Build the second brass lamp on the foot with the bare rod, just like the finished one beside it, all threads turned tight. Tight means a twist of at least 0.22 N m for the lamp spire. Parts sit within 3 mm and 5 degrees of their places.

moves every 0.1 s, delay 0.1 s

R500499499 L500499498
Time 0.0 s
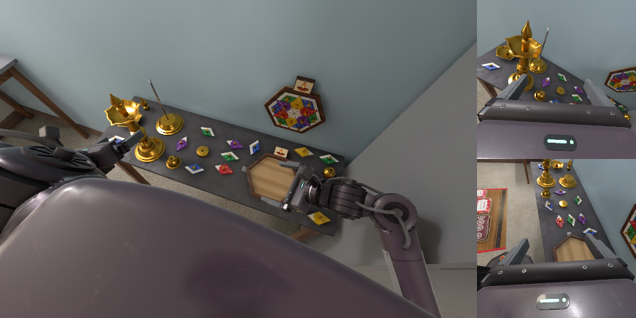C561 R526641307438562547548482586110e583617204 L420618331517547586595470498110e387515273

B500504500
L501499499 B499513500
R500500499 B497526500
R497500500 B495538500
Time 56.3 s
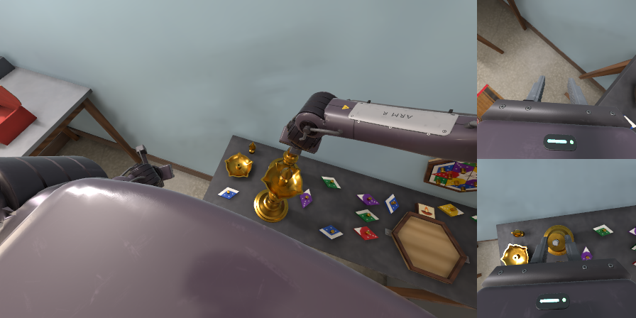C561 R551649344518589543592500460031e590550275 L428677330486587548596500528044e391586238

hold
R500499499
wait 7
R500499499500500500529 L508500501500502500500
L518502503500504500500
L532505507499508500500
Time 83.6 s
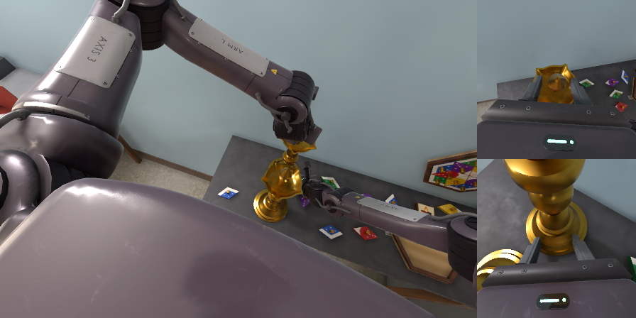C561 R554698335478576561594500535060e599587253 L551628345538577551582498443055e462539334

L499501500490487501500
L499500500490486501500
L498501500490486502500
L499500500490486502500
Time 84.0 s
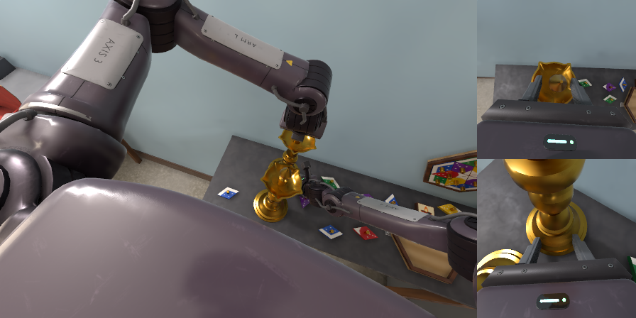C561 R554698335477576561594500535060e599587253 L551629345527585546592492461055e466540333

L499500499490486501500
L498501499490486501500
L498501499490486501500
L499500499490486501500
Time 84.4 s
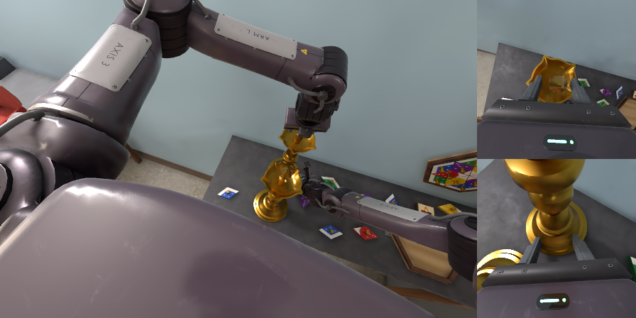C561 R554698335477576561594500535060e599587253 L550629345516592537598489483055e470541333

L499500499490487502500
L499500499490487502500e512498496
L499500499490486501500e511493496
L499500499490486501500e510492496
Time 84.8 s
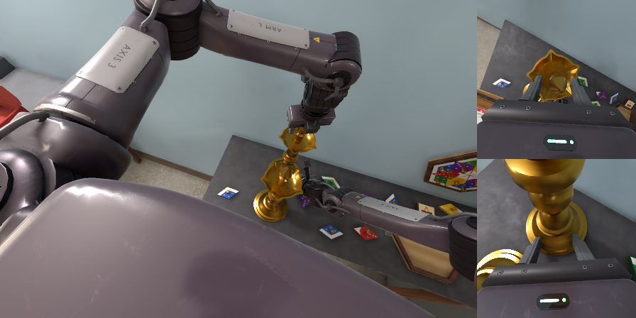C561 R554698335477576561594500535060e599587253 L550629345507597524599491506055e474541332

L499500499490486501500e510494496
L499500499490486501500e512495495
L500499499490487501500e511494495
L500499499491488501500e511495495
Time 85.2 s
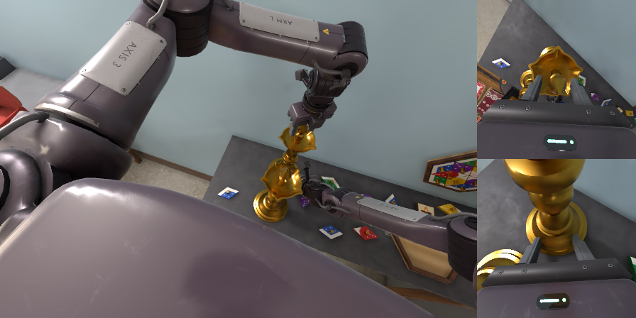C561 R554698335477576561594500535060e599587253 L550630344502599510596495528055e478539330

L500499499493490501500
L499500499495490500500e507499497
L499500500497479500500e505496497
L499499500499466500500
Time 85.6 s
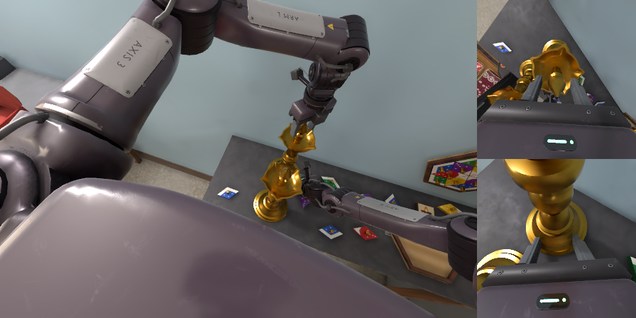C561 R553698335477576561594500535060e599587253 L550630344500600501589500545055e481537328

L499499500500457500500e502500499
L498500500500454500500
L499500500500457500500e502500499
L499501500500464500500
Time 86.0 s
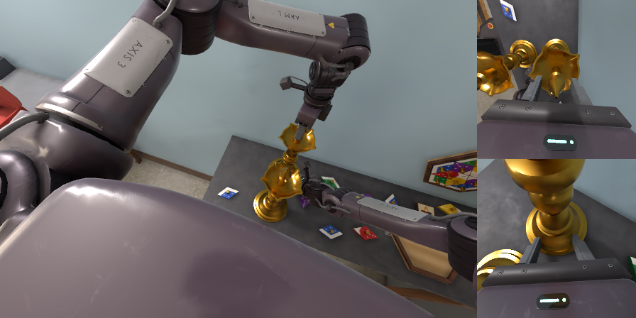C561 R553698335477576561594500535060e599587253 L550629344500600500544500590055e481537328

L499499499500479500500
hold
L499500500500499500500
hold
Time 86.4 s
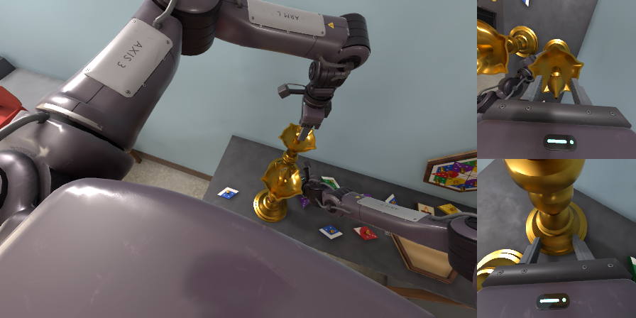C561 R553698335477576561594500535060e599587253 L550629344500600500519500598055e481537328

L499500499500500500460
L499500499500500500460
L499500500500500500460
hold
hold
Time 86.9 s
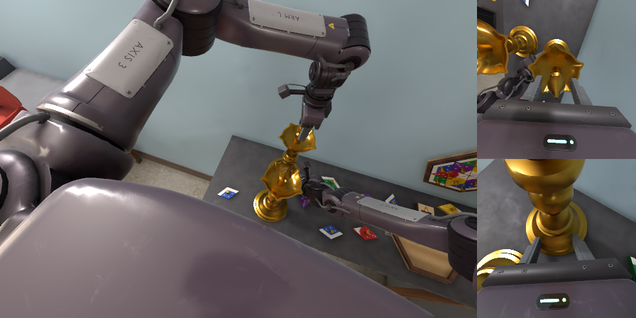C561 R553698335477576561594500535060e599587253 L550630344500600500519500598052e482538328

L499499499500500500460
L499499500500500500467
hold
L499499500500504500500
L499499500500523500500e504493497
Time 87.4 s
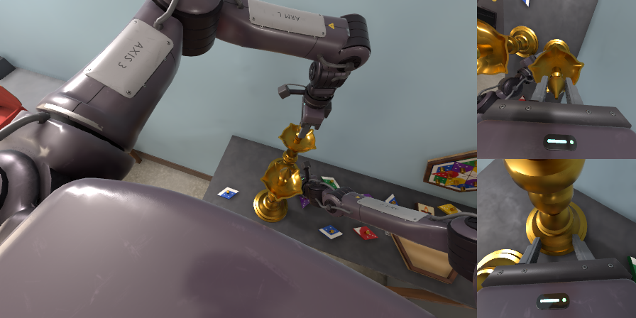C561 R553698335477576561594500535060e599587253 L550630344500600500519500598033e482538328

L499500500500544500500
L499500500500553500500
L499500500500555500500e506486494
L499500500500555500500
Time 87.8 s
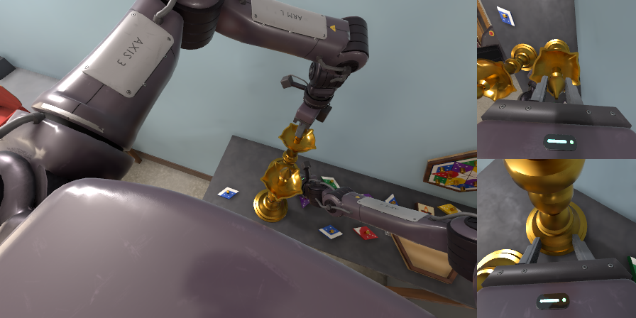C561 R554698335477576561594500535060e599587254 L550630344500600500567500574033e483534327

L499500500500555500500
L499500500500555500500
L499500500500555500500e505493495
L499500500500554500500e503499498
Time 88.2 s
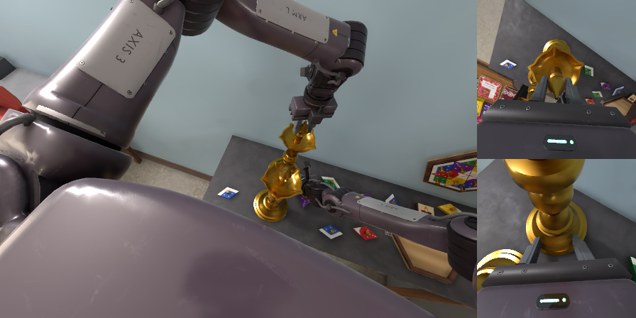C561 R554698335477576561594500535060e599587254 L550630344500600500600500500033e484527325

L499500500500554500500e502502500
L499500500500555500500e503501499
L499500500500555500500e503501499
L499500500500555500500e502503500
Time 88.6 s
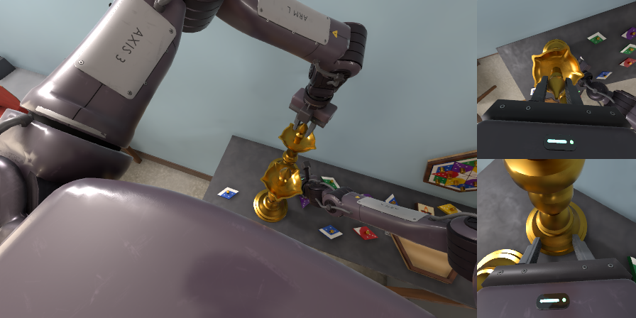C561 R554698335477576561594500535060e599587253 L551630344500600500568500426033e485526324

L499500500500555500500e503502499
L499501500500555500500e502501499
L499501500500555500500e501502500
L499500500500555500500e504502499
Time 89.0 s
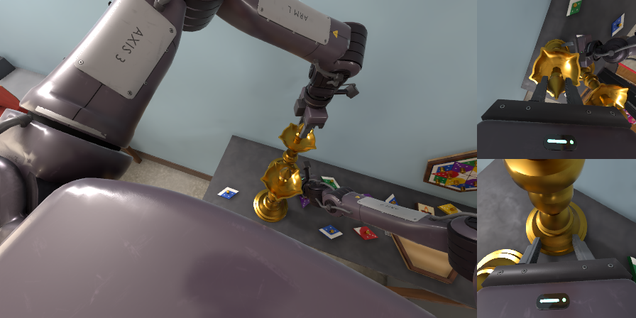C561 R554698335477576561594500535060e599587254 L550630344500600500491500400033e485526324

L499500500500555500500e502503500
L499500500500555500500
L499500500500551500500
L499500500500532500500
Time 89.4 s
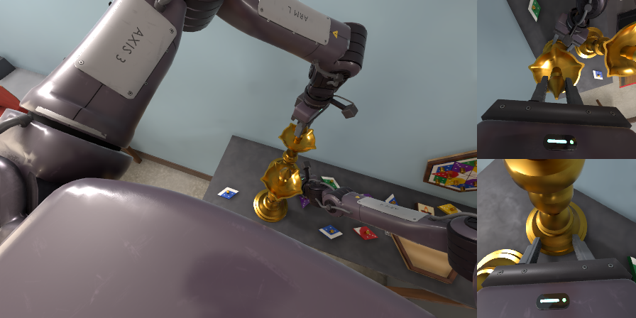C561 R554698335477576561594500535060e599587253 L551630344500600500420500440033e485526324

hold
hold
L499500500500500500500
L499500500500500500512
hold
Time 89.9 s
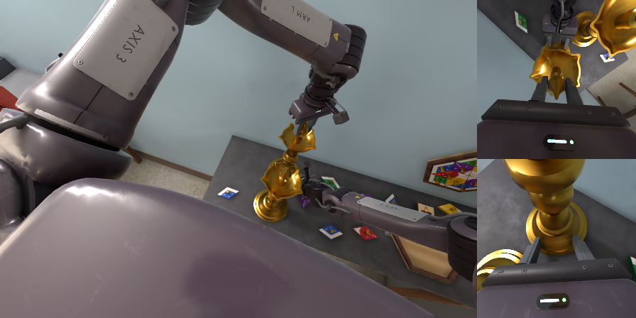C561 R554698335477576561594500535060e599587254 L550630344500600500407500464033e486523322

hold
hold
hold
hold
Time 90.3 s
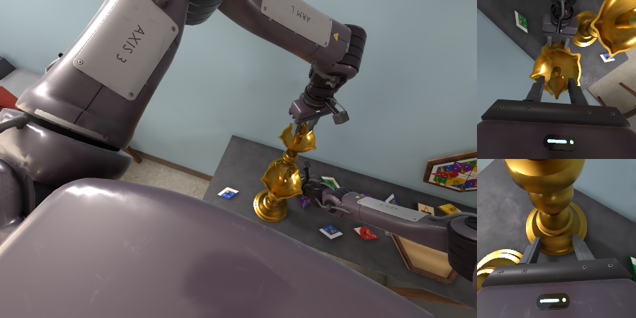C561 R553698335477576561594500535060e599587253 L550630344500600500407500464045e486523322

L498500499500496500500
L499500500500477500500
L499500500500457500500
L499500500500447500500
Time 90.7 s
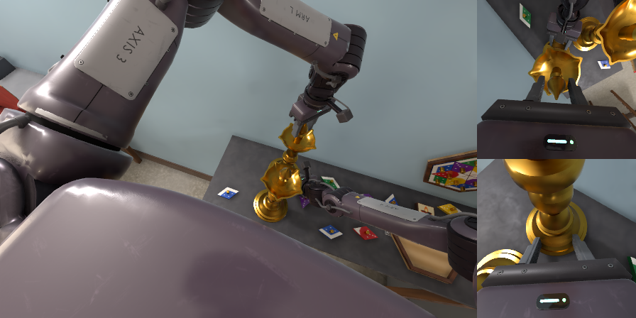C561 R553698335477576561594500535060e599587253 L550630344500600500418500443045e486525323

L499500500500445500500
L499500500500445500500
L499499499500446500500
L499499499500446500500
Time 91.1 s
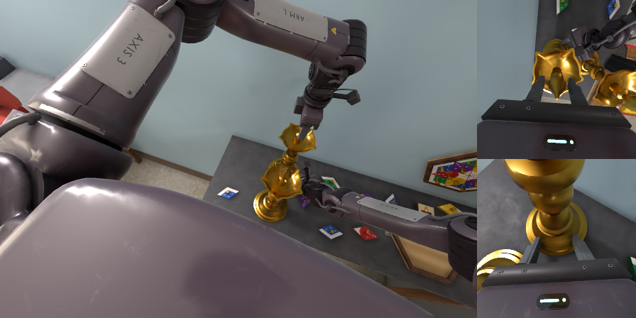C561 R553698335477576561594500535060e599587253 L550630344500600500486500401045e483531326

L499500500500445500500
L499500500500445500500
L499500499500445500500e502505500
L499500499500445500500e504497498
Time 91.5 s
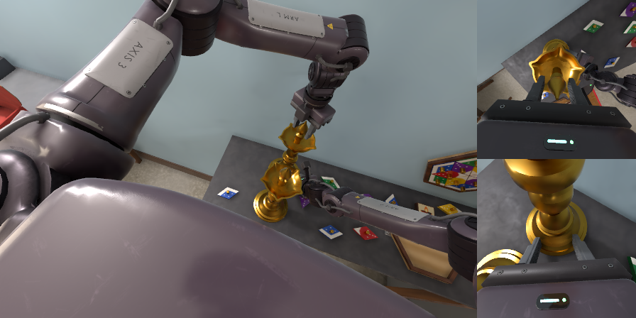C561 R553698335477576561594500535060e599587253 L550630344500600500564499423045e481538328

L499499499500446500500e502499499
L499499500500446500500e503501499
L499500500500445500500e503502499
L499500500500445500500e504503499
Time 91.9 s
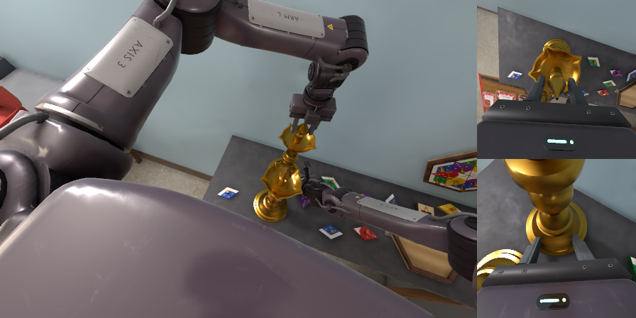C561 R554698335477576561594500535060e599587253 L550630344500600500600500495045e481537328

L499500500500445500500e503502499
L499499500500445500500e502499499
L499499499500445500500e503501499
L499500499500445500500e503501499
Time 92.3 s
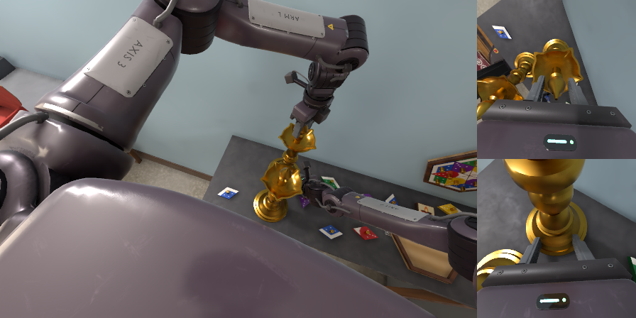C561 R553698335477576561594500535060e599587253 L550630344500600500571500570045e481537328

L499501500500446500500e503502499
L499500500500446500500e503502499
L499499499500445500500e503502499
L499499499500445500500e502500499
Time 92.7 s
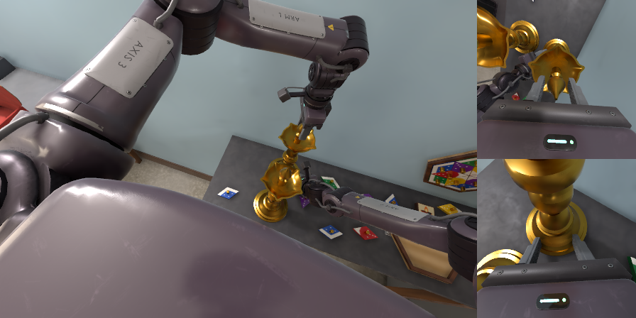C561 R553698335477576561594500535060e599587253 L550630344500600500497500600045e482537328

L499500500500445500500e502500499
L499500500500445500500
L499500500500449500500
L498500500500468500500
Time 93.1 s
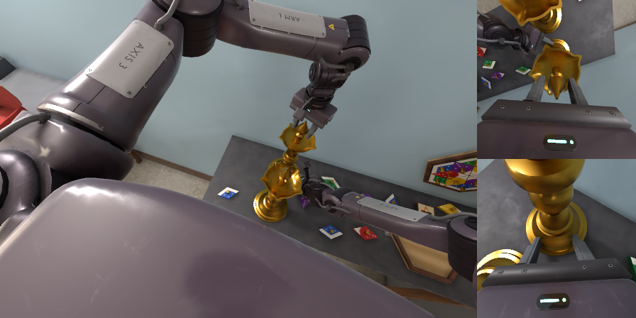C561 R553698335477576561594500535060e599587253 L551630344500600500424500565045e482538328

hold
hold
hold
L499500499500500500460
L499500499500500500460
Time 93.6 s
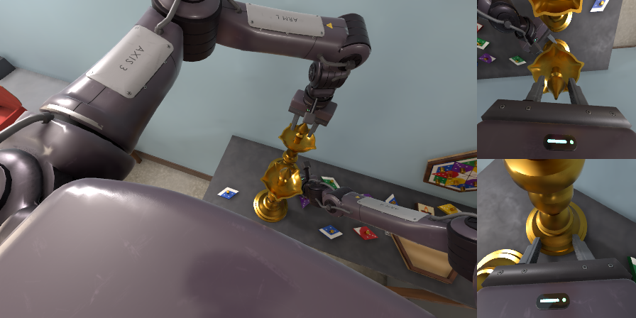C561 R554698335477576561594500535060e599587253 L550630344500600500413499550045e481540329

L499500499500500500460
L499499500500500499461
L499499500
hold
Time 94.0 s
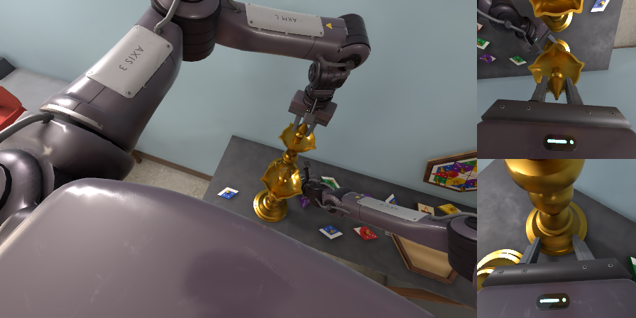C561 R553698335477576561594500535060e599587253 L550630344500600500413500550033e481540329

L499499500499504500500e504498498
L499499500500523500500e505492497
L499499500500544500500
L499499500500553500500
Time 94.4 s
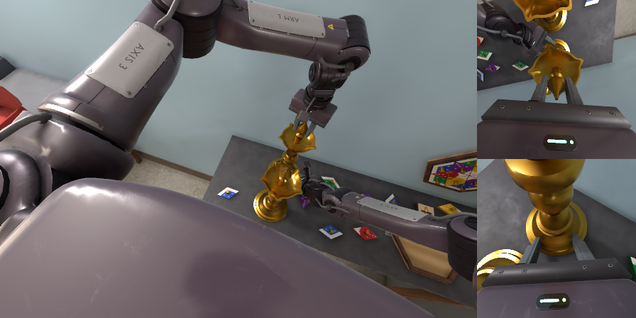C561 R553699335477576561594500535060e599587253 L550630344500600500428500569033e481539329

L499499500500554500500e505486495
L499499500500555500500
L499499500500555500500
L499499500500555500500
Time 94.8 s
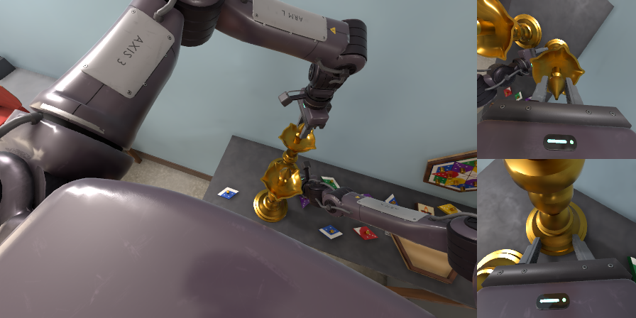C561 R553698335477576561594500535060e599587253 L550630344500600500502500600033e483533327

L499499500500554500500e507487493
L499499500500554500500
L499499500500555500500e505495496
L499499500500555500500e503501499
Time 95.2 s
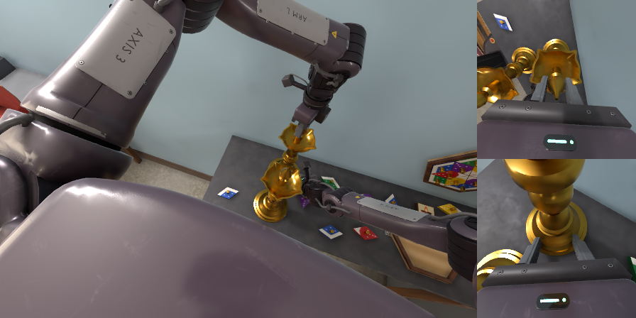C561 R554698335477576561594500535060e599587254 L550630344500600500575500566033e485527324

L499499500500555500500e504502499
L499499500500555500500e503502499
L499499500500555500500e502503500
L499499500500555500500e503501499
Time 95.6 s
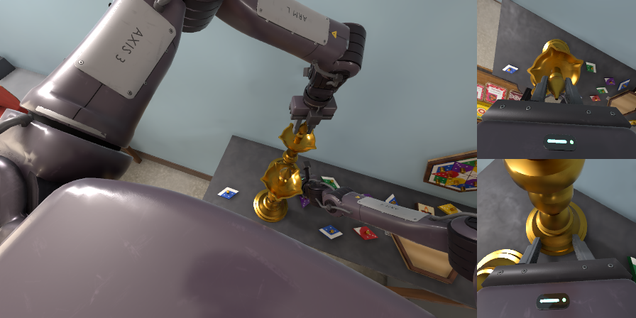C561 R554698335477576561594500535060e599587253 L550630344500600500599500489033e485527324

L499499500500555500500e503501499
L499499500500555500500e503502499
L499499500500554500500e503502499
L499499500500554500500e503501499
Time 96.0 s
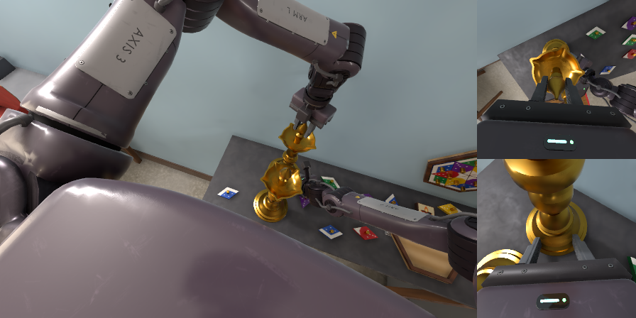C561 R553698335477576561594500535060e599587253 L550630344500600500559499419033e485527324

L499499500500555500500e503501499
L499499500501555500500e503501499
L499499500501555500500e502503500
L499499500500555500500e502503500
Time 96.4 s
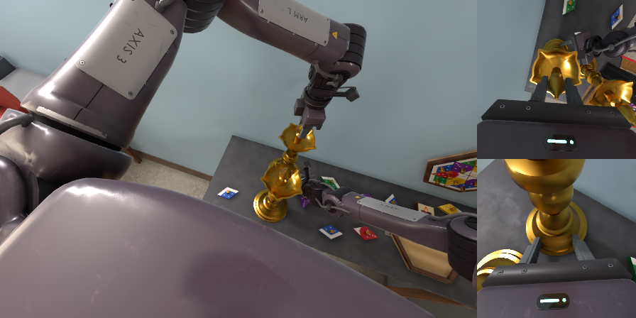C561 R553698335477576561594500535060e599587253 L550630344500600500481500402033e485527324

L499499500500555500500e501500499
L499499500500555500500e503499498
L499499500500551500500
L499499500500532500500
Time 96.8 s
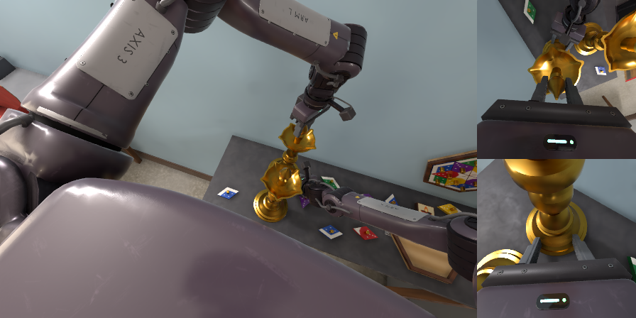C561 R553698335477576561594500535060e599587253 L550630344500600500415499447033e485527324

hold
L499499500500502500500
hold
hold
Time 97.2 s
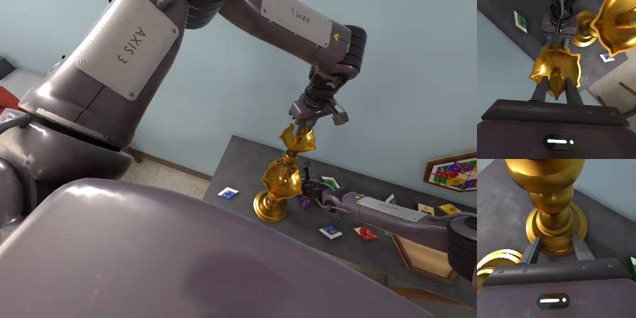C561 R554698335477576561594500535060e599587253 L550630344499600500406499465033e486525323

L499499500500500500512
hold
hold
hold
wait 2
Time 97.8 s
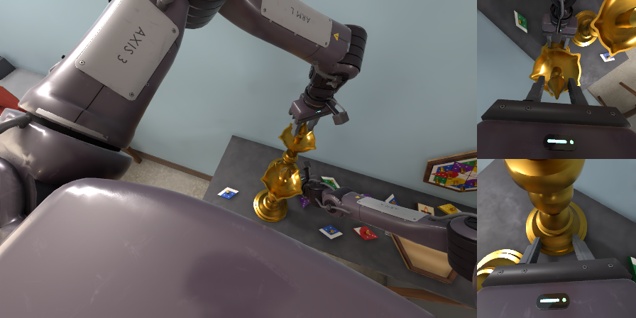C561 R553698335477576561594500535060e599587253 L550630344500600500406500465045e486525323

L498500500500496500500
L499500500500477500500
L499500499500456500500
L499500499500447499500
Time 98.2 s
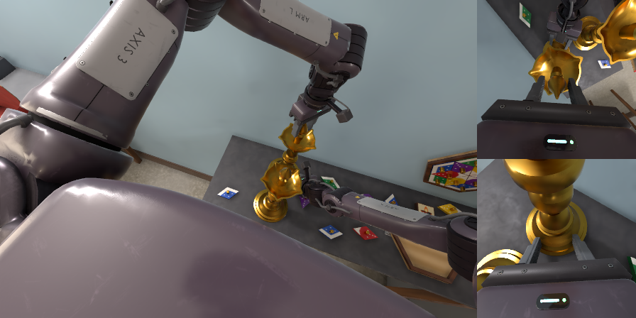C561 R553698335477576561594500535060e599587253 L550630344500600500418499443045e486526323

L499500499500445500500
L499500500500445500500
L499500500500446500500
L498500500500446500500
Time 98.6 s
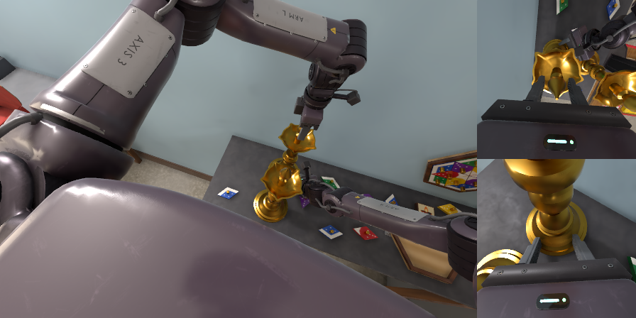C561 R553698335477576561594500535060e599587253 L550630344500600500486500401045e483533327

L499500499500445500500
L499500499500445500500e503506500
L499499499500445500500e504498498
L500499499500445500500
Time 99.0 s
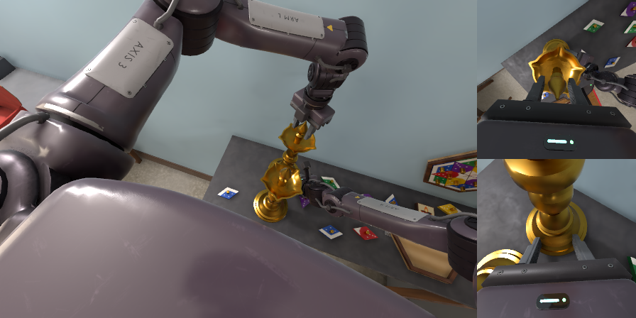C561 R554698335477576561594500535060e599587253 L550630344500600499564500423045e482537328

L499500500500446500500e503501499
L498500500500446500500
L499499499500445500500e503501499
L499500500500445500500e505500498
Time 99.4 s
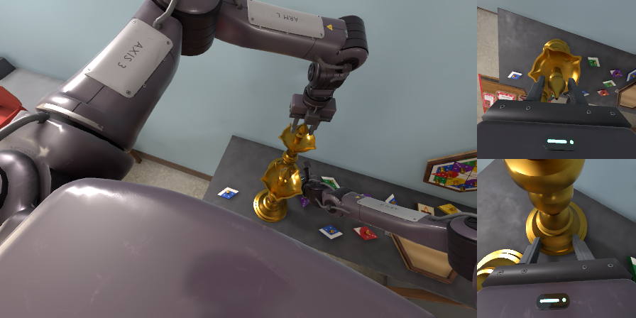C561 R553698335477576561594500535060e599587253 L550630344500600500600500495045e481538328

L500499500500446500500e505500498
L499500500500445500500e503501499
L499500499500445500500e503501499
L499500499500445500500e501503500
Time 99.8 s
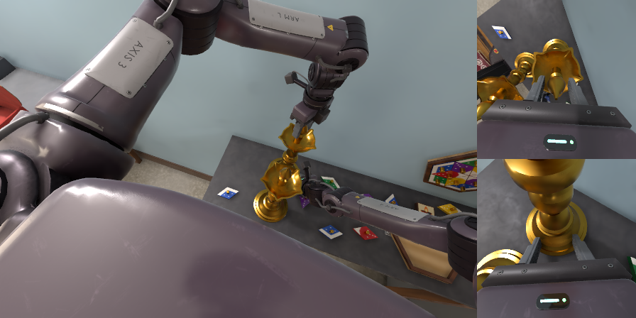C561 R553698335477576561594500535060e599587253 L550630344500600500571500570045e481537328

L499500500500445500500e502501499
L498500500500445500500e503502499
L499499499500445500500e503502499
L499499499500445500500e502499499
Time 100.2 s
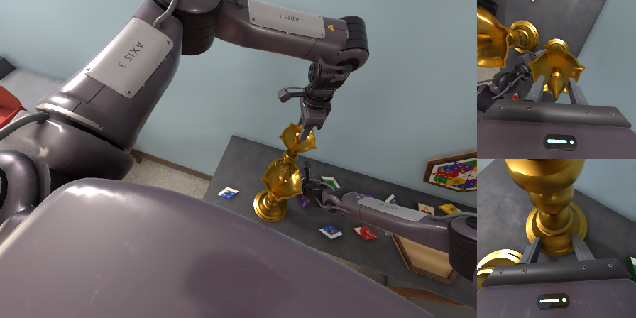C561 R553698335477576561594500535060e599587253 L550630344500600500496500600045e481537328

L499499500500445500500e502500499
L499500500500446500500e503502499
L499500500500449500500
L499500500500468500500
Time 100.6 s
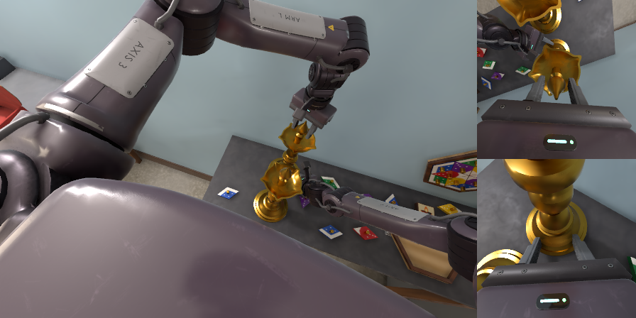C561 R554698335477576561594500535060e599587253 L550630344500600500425499566045e482537328

hold
L499499499500498499500
L499499499
hold
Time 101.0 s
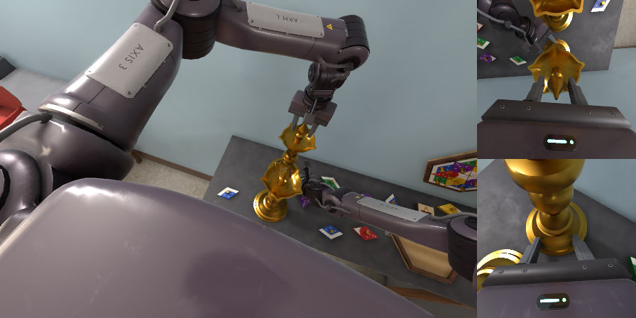C561 R553698335477576561594500535060e599587253 L550630344500600500413500550045e481539329

L499500500500501500460
L499500500500501500460
L499500499500500500460
hold
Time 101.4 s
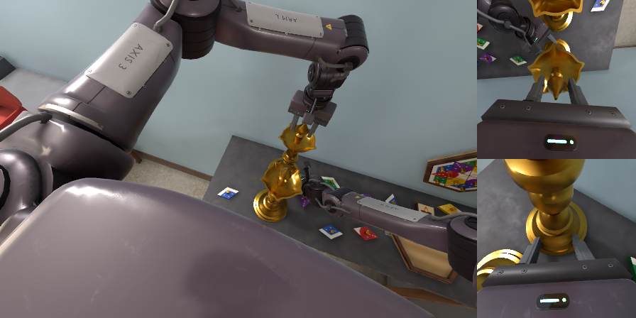C561 R553698335477576561594500535060e599587253 L550630344500600500414500550045e481539329

L499499500500500500460
L499499500500500500490
L499499500500504500490
L499499500500523500490e504492497
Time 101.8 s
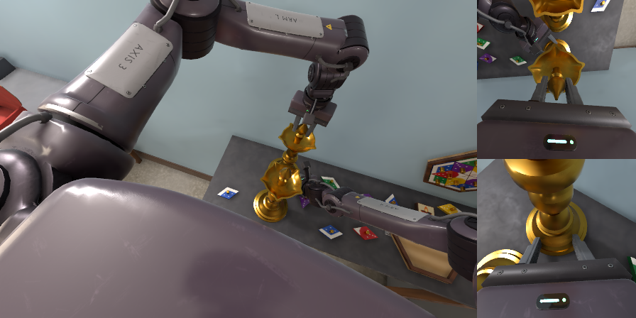C561 R553698335477576561594500535060e599587253 L550630344500600500414500551033e481539329

L499499500500543500500
L499499500500553500500
L499499500500555500500e508487494
L499499500500555500500
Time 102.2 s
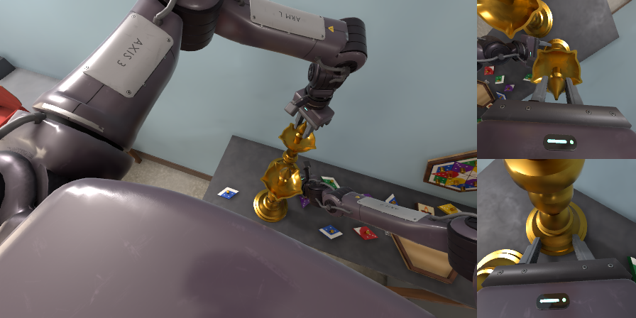C561 R554698335477576561594500535060e599587253 L550630344500600500461500592033e482535328

L499499500500555500500
L499499500500555500500e508485492
L499499500500554500500e507490494
L499499500501554500500e505497497
